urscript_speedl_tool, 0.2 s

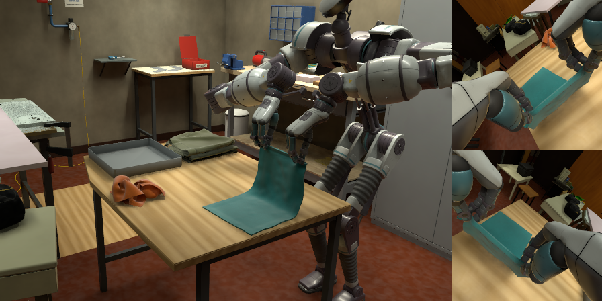R 159 461 1513, 7 100 7, -71 10 -70, 0, tips 23 51 152, 31 70 154, 6 66 153. L 260 461 1363, 8 100 4, 91 -9 41, 0, tips 22 -53 152, 31 -70 155, 6 -63 153. Base. Camera 1372, 1 31 95, 100 -3 0

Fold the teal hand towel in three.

speedl(in_tool([0.000, 0.000, 0.000, 0.00, 0.00, 0.00]), a=5) # right
rq_move(255) # right
set_thumb([0.000, 0.000, 0.000]) # right
set_index([0.000, 0.000, 0.000]) # right
set_middle([0.000, 0.000, 0.000]) # right
speedl(in_tool([0.000, 0.000, 0.000, 0.00, 0.00, 0.00]), a=5) # left
rq_move(255) # left
set_thumb([0.000, 0.000, 0.000]) # left
set_index([-0.003, 0.007, 0.001]) # left
set_middle([0.000, 0.000, 0.000]) # left
set_base([0.000, 0.000, 0.00])
